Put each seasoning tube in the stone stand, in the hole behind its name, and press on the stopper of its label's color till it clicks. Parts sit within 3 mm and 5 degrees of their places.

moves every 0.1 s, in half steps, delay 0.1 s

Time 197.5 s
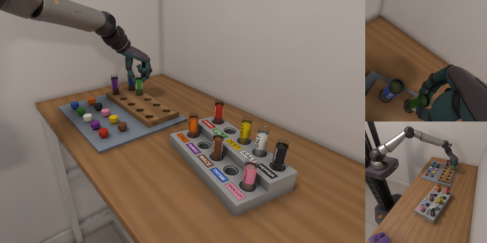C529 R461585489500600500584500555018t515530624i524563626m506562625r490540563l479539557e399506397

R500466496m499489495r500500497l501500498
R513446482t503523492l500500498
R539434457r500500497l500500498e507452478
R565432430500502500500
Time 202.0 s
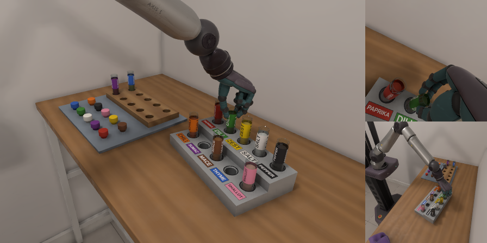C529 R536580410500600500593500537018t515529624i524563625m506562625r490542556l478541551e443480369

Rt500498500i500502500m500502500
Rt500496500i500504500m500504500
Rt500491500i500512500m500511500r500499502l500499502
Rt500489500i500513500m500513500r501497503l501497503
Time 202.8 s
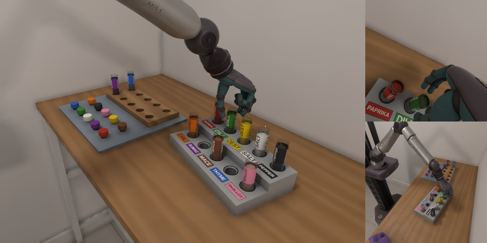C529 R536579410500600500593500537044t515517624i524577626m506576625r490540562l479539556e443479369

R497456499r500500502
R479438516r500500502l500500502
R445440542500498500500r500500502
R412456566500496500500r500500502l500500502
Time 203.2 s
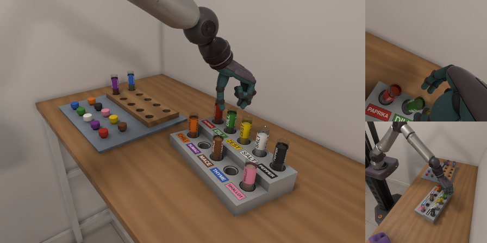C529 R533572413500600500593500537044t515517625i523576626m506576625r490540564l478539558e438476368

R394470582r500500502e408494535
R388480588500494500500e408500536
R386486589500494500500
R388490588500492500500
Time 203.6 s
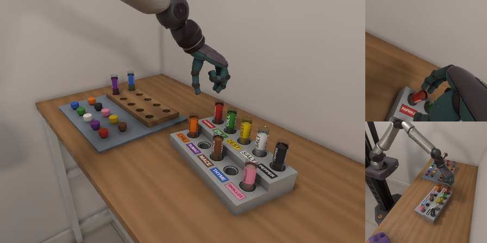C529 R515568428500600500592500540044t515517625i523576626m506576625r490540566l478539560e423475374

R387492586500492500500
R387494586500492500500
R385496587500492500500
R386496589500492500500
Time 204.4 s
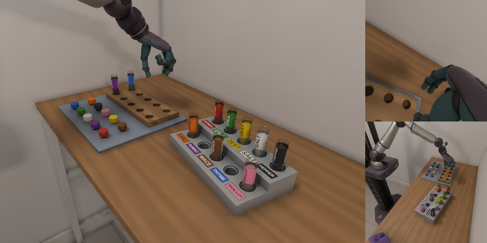C529 R477567458500600499587500549044t515517625i523576626m506576625r490540566l478539560e399481381

R385502587501492502500
R386506589500492500500e447550528
R388510588500492500500
R387516586
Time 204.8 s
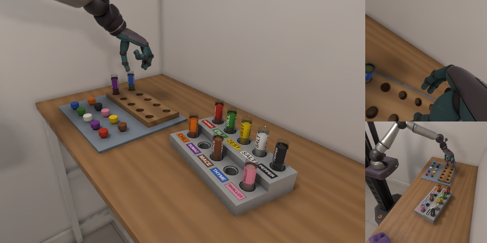C529 R458568474500600499585500553044t515517625i523576626m506576625r490540566l478539560e390489386

R389522585503494501500
R401530574
R424540558
R449540536
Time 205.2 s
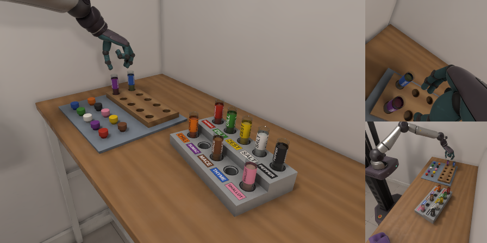C529 R441573487500600500584500555044t515517625i523576626m506576625r490540566l478539560e385499390

R474526516500500500500
hold
hold
R501498497
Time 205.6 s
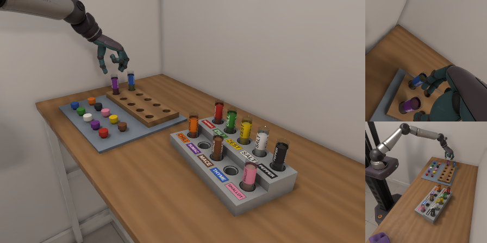C529 R437576490500600500584500555044t515517625i523576626m506576625r490540566l478539560e384502392

hold
R501502497t500506500i500494500m500495500
R501518497
R501536497i500494500m500495500
R501546497t500505500i500494500m500495500
R501542497t500504500i500494500m500495500
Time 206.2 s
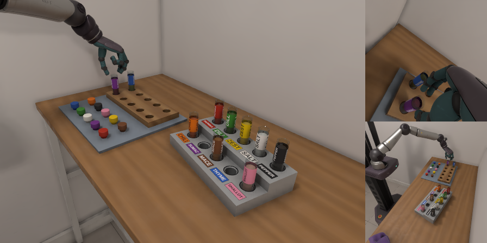C529 R437580490500600500584500555033t515523625i523569626m506571625r490540566l478539560e384504393

R501528497t500505500i500494500m500495500
Rt500505500i500494500m500495500
R499504498t500505500i500494500m500495500
Rt500500499i500499499m500495500
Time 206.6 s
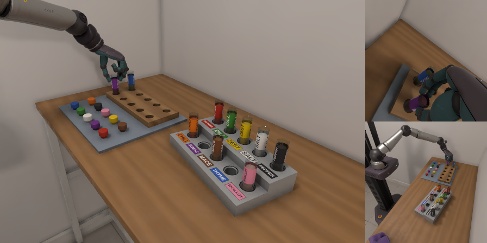C529 R438585490500600500584500555022t515527625i524563626m506564625r490540566l478539560e384506394

Rt500500499m500495500
Rt501508498i500495498m500499499
Rt502517496i499491498m500496498r500500497l501501498
Rt502521495i499489498m500495497
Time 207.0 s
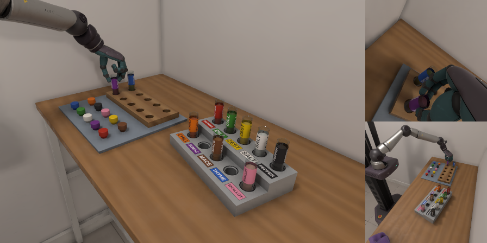C529 R438585490500600500584500555020t515527624i524562625m506562625r490540566l478539560e384506394

Rt502519495m500493497r500500497l501501497
Ri498489497r500500497
R500488496i497488496m500492496r500500497l500500498
R500468496t502519495r500500497l500500498
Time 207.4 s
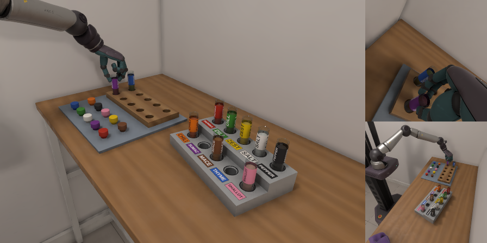C529 R437585490500600500584500555018t514529624i525562626m506562625r490540562l479540556e384506394

R513448482t503519494r500500497l500500498
R538438456t503520494i498488496l500501498
R563440427500502500500r500501497l500501498
R581446408500504500500t503521494i498487496m499492497l500501498e511426460
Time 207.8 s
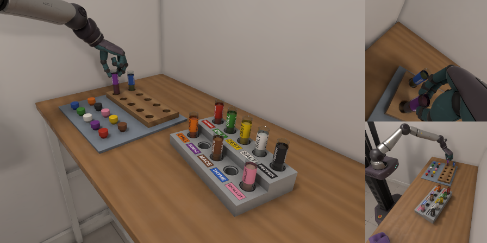C529 R441577486500600500584500555018t514529625i524561626m506562625r490540559l479541554e384498390

R587452398500506500500t503521493l500501498e515430459
R591456397500506500500t503522493i497487495m499491496r499501499l500501498e521432458
R590460395500506500500t504524492i497486495m500490496e528434458
R591460394500506500500r500501499e532438458
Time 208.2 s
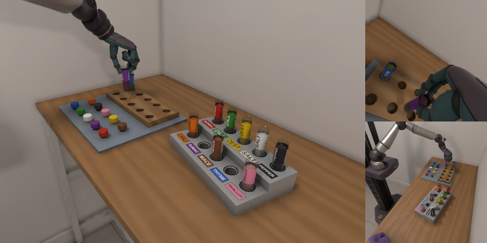C529 R455569470500600500585500552018t514529624i524561626m506562625r490541557l478542551e388485382

R591464394498508501500i497485495r500502499
R593464393498508501500
R593466393500508500500
R593466393500508500500
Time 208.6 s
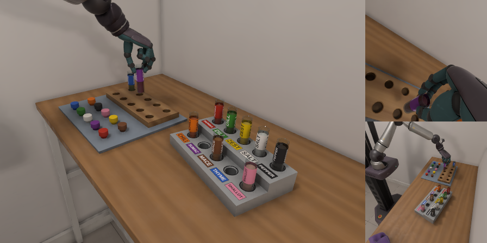C529 R471563452499600500587501549018t515529625i524561626m506562625r490543556l478542551e394475375

R591468394499508498500
R593470393499508498500
R593474393499508498500
R594476390500508500500
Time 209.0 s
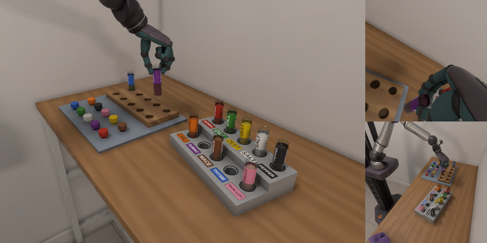C529 R485559437500600500589500545018t515529625i524561626m506562625r490543556l478542551e400470369

R594482390500508500500
R594490390500508500500
R593504393500508500500
R591520394
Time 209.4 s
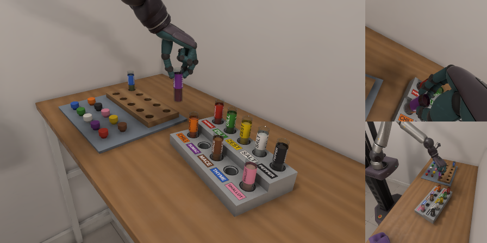C529 R501556419500600500591500541018t515529625i524561626m506562625r490543556l478542551e410465362

R580548407500506500500
R561580427
R537600454500504500500
R519598476
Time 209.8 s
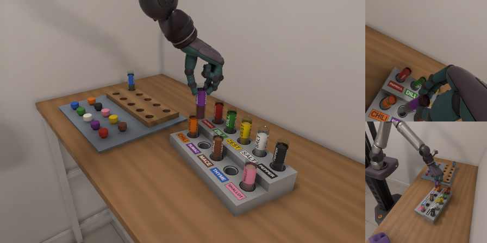C529 R516565402500600500593501538018t515529625i524561626m506562625r490543556l478542551e425465359

R506574490
R500542496i497484494
hold
hold
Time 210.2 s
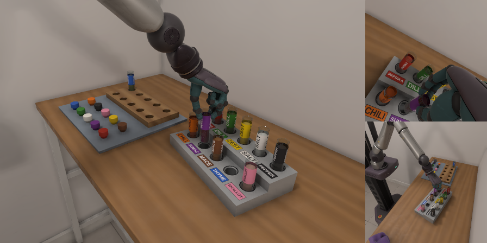C529 R517577400500600500593501537018t515529625i524561626m506562625r490543556l478542551e430468362

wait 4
R499500498
hold
hold
R500506500
R499514503t505523492m499491496
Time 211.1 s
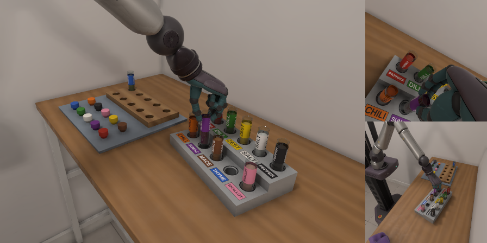C529 R517578400500600500593500537018t515529625i524561626m506562625r490543556l478542551e430468362

R501522502
R500526500
R501528497
R500530496
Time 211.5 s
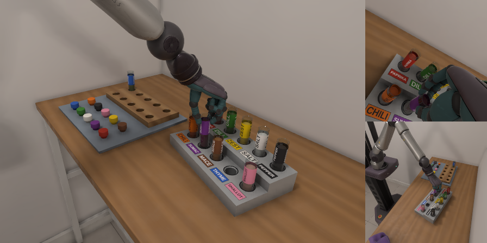C529 R517581401500600500593500537017t516529625i524561626m505561625r490543556l478542551e433470363

R500526496
R500520496
Rt502523492i497483493m501492497
hold
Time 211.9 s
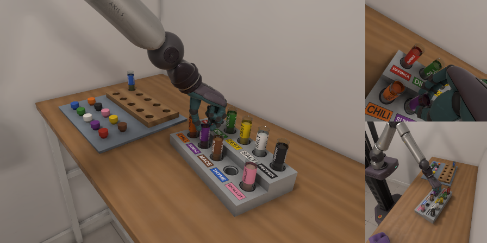C529 R517586401500600500593501537017t516529625i524561626m505561625r490543556l478542551e435471364

R498500496
hold
hold
R499498498t502512497i498492497m500496498
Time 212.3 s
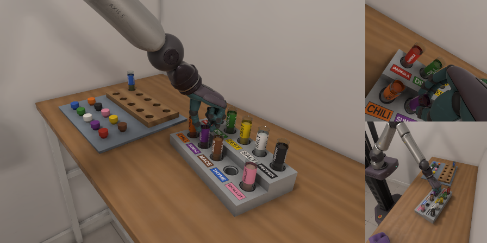C529 R517586401500600500593500537018t515529625i525561626m507562625r490543556l478542551e435472364

R499494498t501500500i500500501m500499500
Rt500498500i500502500m500502500
Rt500496500i500504500m500504500
Rt500491500i500512499m500511500r500499502l500499501
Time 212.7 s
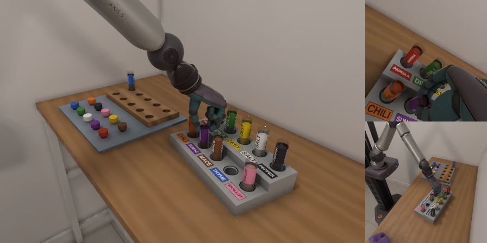C529 R517586401500600500593500537021t516526625i525562626m507562625r490543556l478542551e435471364

Rt500488499i499516499m500514500r500496504l501497503
Rt500493499i499511499m500510500r500499505l500499504
Rt500498500i499504500r500499503l500499503
Rr500501505l501499505
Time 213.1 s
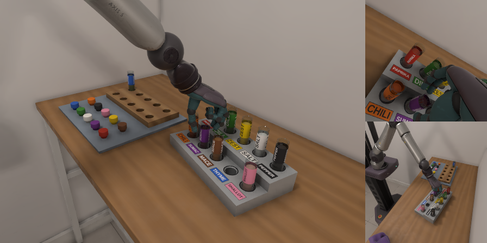C529 R517585401500600500593500537045t515516624i524577625m507576625r490540559l478540554e435471364

R499484498
R500460500l501500504
R489442517r500500502l500500502
R467440549500498500500
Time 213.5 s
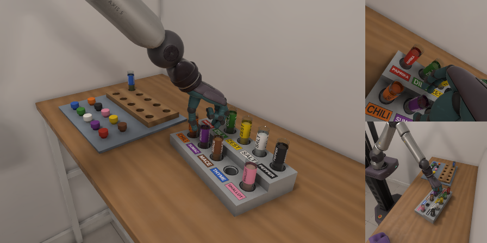C529 R517583401500600500593500537045t515517625i524577626m507577625r490541564l479539558e433470363

R442450584500496500500r500499501e416506542
R430464604r500499501
R424476609500494500500
R422482610500494500500
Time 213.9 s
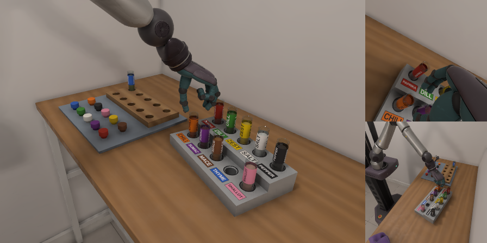C529 R508574415500600500592500539045t515517625i524577626m507577625r490540566l479539560e418471370

R424486609500492500500
R422488610500492500500
R423490612500492500500
R423492612500492500500
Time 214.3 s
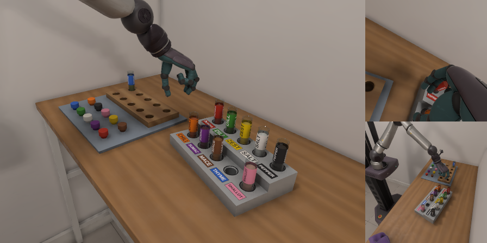C529 R495572434500600500590500543045t515517625i524577626m507577625r490540566l479539560e407477377

R425492611502492499500
R423494612502490499500
R422494610502490499500
R422494610500490500500e466554538
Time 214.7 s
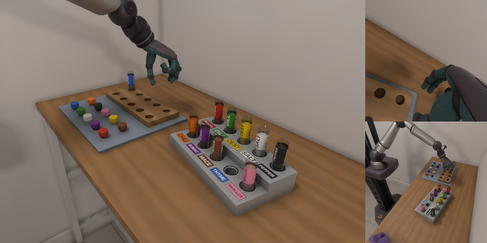C529 R484571451500600500589500546045t515517625i524577626m507577625r490540566l479539560e401482382

R422496610500492500500
R423496612501492502500
R423500612501492502500
R425500611
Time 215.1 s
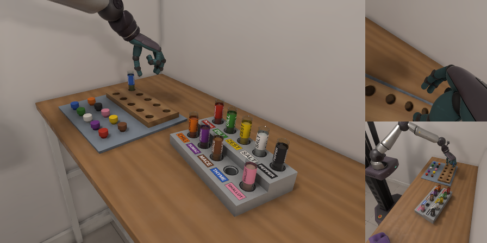C529 R470570473500600499586500551045t515517625i524577626m507577625r490540566l479539560e396493390

R424506609502494499500
R424510609502494499500
R432520599
R448528577
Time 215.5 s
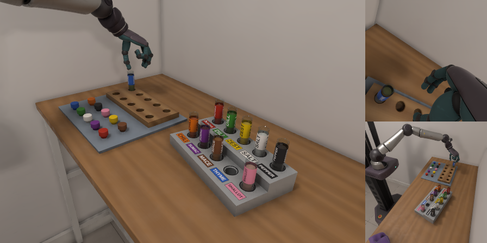C529 R457572492500600499584500554045t515517625i524577626m507577625r490540566l479539560e397507397

R465528550
R481518524
hold
hold
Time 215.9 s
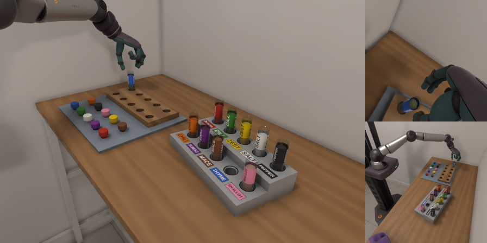C529 R451576501500600499584500555045t515517625i524577626m507577625r490540566l479539560e400515400

hold
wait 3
R502496495
hold
hold
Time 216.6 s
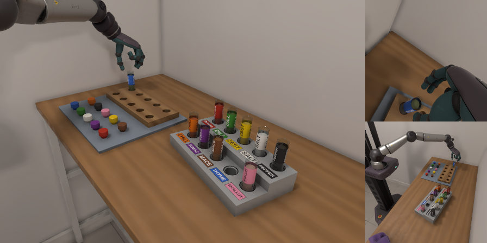C529 R451576501500600500584500555045t515517625i524577626m507577625r490540566l479539560e400515400

hold
R500518496t500506500i500495500m500495500
R500536496
R500548496i500494500m500495500
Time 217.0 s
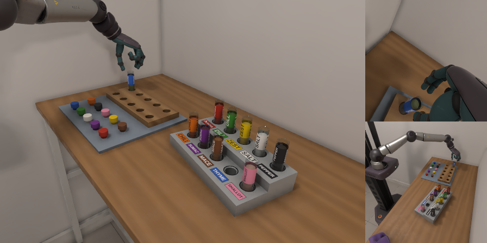C529 R451579501500600500584500555037t516521625i524573626m507573625r490540566l479539560e400515400

R501544497t499505500i500494500m500495500
R500528496t499505500i500494500m500495500
R498514496t500505500i500494500m500495500
Rt500506500i500494500m500495500
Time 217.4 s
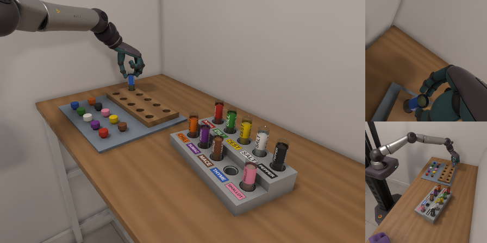C529 R451585501500600500584500555025t515526625i524566626m507567625r490540566l479539560e400518400

Rt500506500i500494500m500495500
Rt500501500i500499500m500495500
Rt500500499m500497500
Rt501511497i499494498m499497498r500500499l500500499
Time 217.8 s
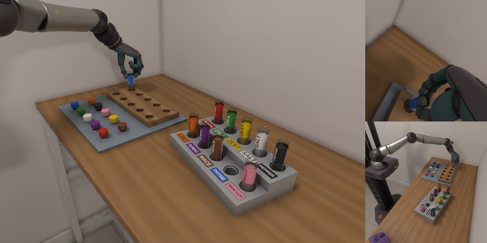C529 R451585501500600500584500555022t515527625i524564626m507563626r490540566l479539560e399518400

Rt502521494i499490497m499494497r500500497l501500497
R501498497i499490497
Rt502518495m500493497r500500497l501501497
Ri498490497r500500497l501500497
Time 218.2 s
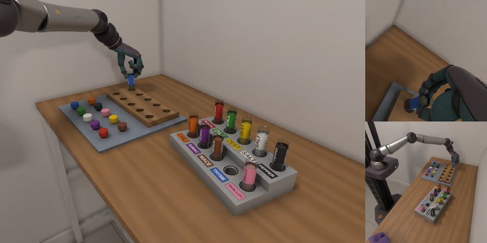C529 R451585501500600500584500555018t514530624i525563626m506563625r490540563l479539557e399518400

R500488496t502518495i498489497r500500497l500500498
R500468496t502519494m500492497r500500497l500500498
R510448481t503519494r500500497l500500498
R527432457t503520494l500501498e481440481
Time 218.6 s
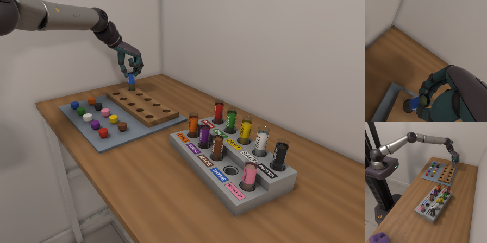C529 R452581500500600500584500555018t514530625i525563626m507563625r490540559l479539554e399516400

R544430428r500501498l500501498
R557436405500502500500t503520493i497488496m499491496
R565446392500504500500t503521493r500501499l500501499
R571456384t503523492i497487496m499490496r499501499
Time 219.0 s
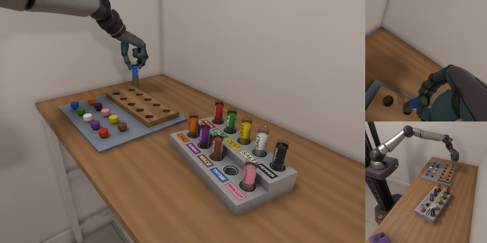C529 R459572489500600500584500555018t514530624i524563626m506563625r490541558l479540552e396505396

R572462383500504500500t504524492i498486495l500501499
R572466383500506500500r499501499
R572468383r500501499
R571470382497506499500
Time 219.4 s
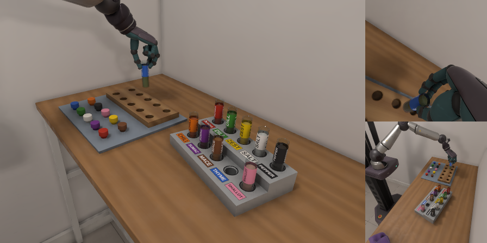C529 R472565468500600501585500552018t515530625i524563626m506563625r490542556l478541551e397486385

R571472382497506499500
R571474382500508500500e523448454
R571474382500506500500e527450452
R571476382500506500500
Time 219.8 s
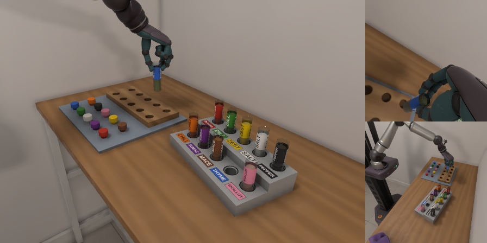C529 R484561448500600500587500549018t515530625i524562626m506563625r490542556l478541551e401476377

R573476381500506500500
R574478383500508500500
R573480381
R573482381499506498500
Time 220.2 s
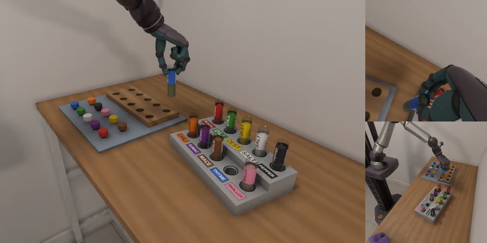C529 R495558431500600500589500546018t515530625i524562626m506563625r490542556l478541551e406470370

R573484381498506501500
R573486381500506500500
R573490381500506500500
R573494381500506500500
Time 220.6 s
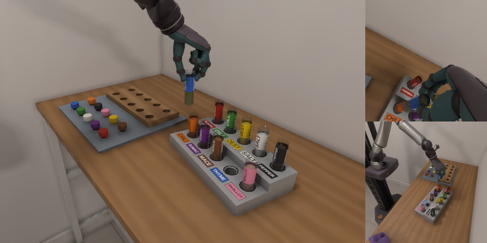C529 R509555409500600500591500542018t515530625i524562626m506563625r490542556l478541551e416463358

R573498381500506500500
R573504381500506500500e554490461
R571516382500506500500e558496463
R571530384e566502466
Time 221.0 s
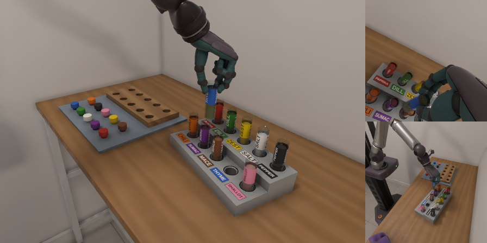C529 R522556389500600500592500539018t515530625i525562626m506563625r490542556l478541551e425461351

R561556401500504500500e574510468
R547584421500504500500e580518476
R529598451e578524484
R514594475
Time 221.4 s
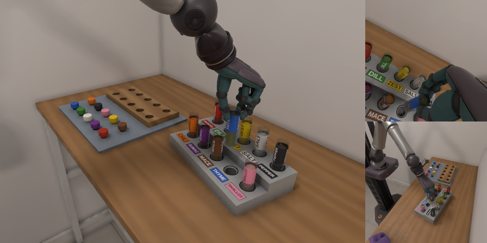C529 R530566376499600500593501538018t515530625i524562626m506563625r490542556l478541551e434462347

R503570489
R498540496
hold
hold
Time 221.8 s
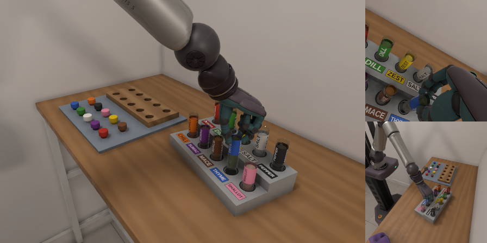C529 R531577374499600500593501537018t515530625i524562626m506563625r490542556l478541551e444465345

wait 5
R500500500
hold
hold
hold
hold
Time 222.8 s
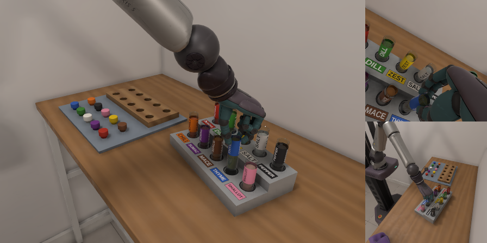C529 R531578374500600500593501537018t515530625i525562626m506563625r490542556l478541551e444466345

R499506498
R499514498
R497522499
R497526499
R496528497
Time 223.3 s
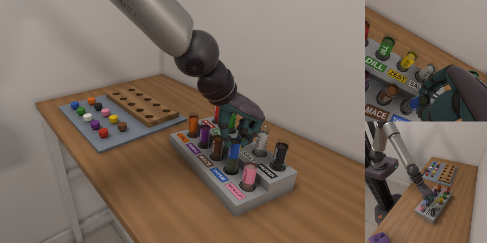C529 R531581374499600500593501537018t515530625i524562626m506563625r490542556l478541551e446467345

R498530496
R498526496
R499520498i497485495r500501500
hold
